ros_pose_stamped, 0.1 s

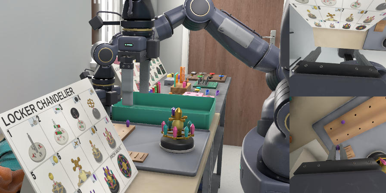R 596 -27 98, 1 0 -100, -37 -93 0, 12. L 400 281 281, 0 0 -100, 0 -100 0, 110. Base. Camera 167 1071 461, 26 -94 -22, -96 -27 2
right_pose: {position: {x: 0.5956, y: -0.0271, z: 0.0981}, orientation: {x: -0.982, y: 0.190, z: -0.003, w: 0.001}}
right_gripper: {position: 0.0122}
left_pose: {position: {x: 0.4002, y: 0.2808, z: 0.2806}, orientation: {x: 1.000, y: 0.000, z: -0.001, w: 0.001}}
left_gripper: {position: 0.1100}
base: {forward: 0.0000, left: 0.0000, turn_left: 0.000}

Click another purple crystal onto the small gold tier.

right_pose: {position: {x: 0.5611, y: -0.0461, z: 0.1332}, orientation: {x: -0.982, y: 0.190, z: -0.001, w: 0.000}}
right_gripper: {position: 0.0002}
left_pose: {position: {x: 0.3999, y: 0.2808, z: 0.2807}, orientation: {x: 1.000, y: 0.000, z: -0.001, w: 0.000}}
base: {forward: -0.0001, left: -0.0001, turn_left: 0.000}
